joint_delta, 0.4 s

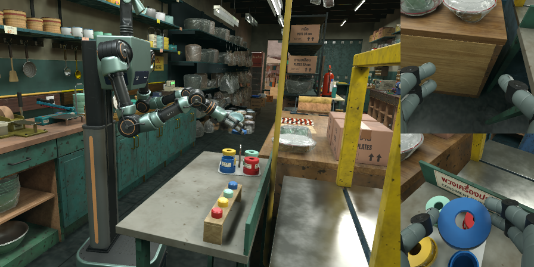R joints 10 3 110 14 -65 71, 634 -209 198, 81 18 -56, 29 -95 12, 57, tips 0 -42 146, 12 29 146, -12 36 147. L joints -14 23 128 17 -56 98, 515 269 165, 81 -12 -58, -14 -99 0, 76, tips 0 47 145, 12 -46 147, -12 -46 147. Torso joints 778. Base. Camera 589 -1471 461, -10 97 -23, 99 11 3

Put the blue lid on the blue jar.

R394546501539604503485t500502500i500501500m500495499 L501499499500500499501t500500500i500500500m500500500 B500500500
